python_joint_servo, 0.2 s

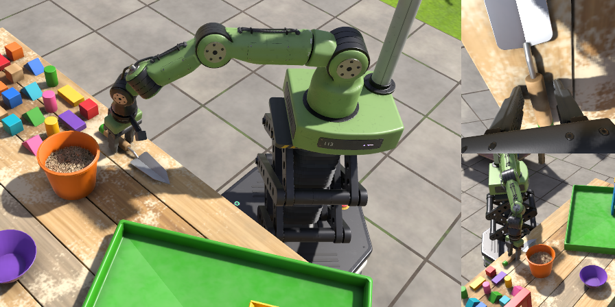R joints 91 81 15 49 28 38 26, 3 -563 17, -12 -12 -99, 70 -71 0, 47. Torso joints 107. Camera 1091 -412 1165, -67 10 -73, 6 99 9
arm.servo_j([1.589, 1.421, 0.264, 0.862, 0.496, 0.672, 0.450])
arm.gripper.move(0.047)
torso.move(0.107)

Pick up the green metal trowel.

arm.servo_j([1.584, 1.418, 0.261, 0.865, 0.502, 0.668, 0.452])
arm.gripper.move(0.007)
